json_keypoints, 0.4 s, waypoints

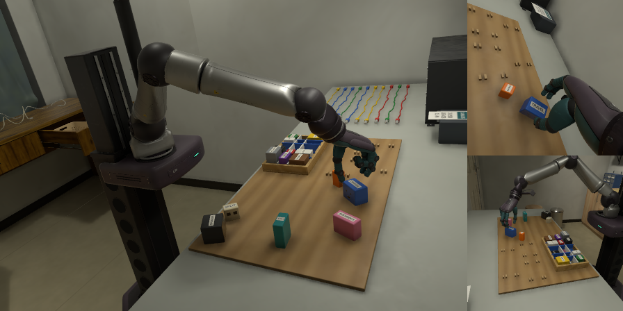R 693 10 865, 0 0 -100, 72 69 -1, 49, tips 15 15 125, 24 79 125, 6 79 126, -10 40 66, -21 39 60. Base. Camera 861 -785 1300, -49 77 -40, 87 47 -17
{"arm": {"points": [692.9, 10.8, 984.9, 667.6, -13.6, 865.1, 717.4, 34.1, 864.8], "thumb": [14.8, 14.8, 124.8], "index": [23.6, 78.5, 125.3], "middle": [6.2, 79.0, 125.6], "ring": [-9.8, 40.3, 66.3], "little": [-21.4, 38.8, 60.0]}, "base": [0.0, 0.0, 0.000]}

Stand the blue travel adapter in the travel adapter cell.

{"arm": {"points": [692.4, 12.8, 951.1, 667.8, -10.7, 831.0, 717.7, 36.4, 831.2], "thumb": [14.8, 14.6, 124.8], "index": [23.6, 78.3, 125.2], "middle": [5.5, 78.9, 125.6], "ring": [-10.0, 40.3, 65.7], "little": [-21.3, 38.9, 60.2]}}
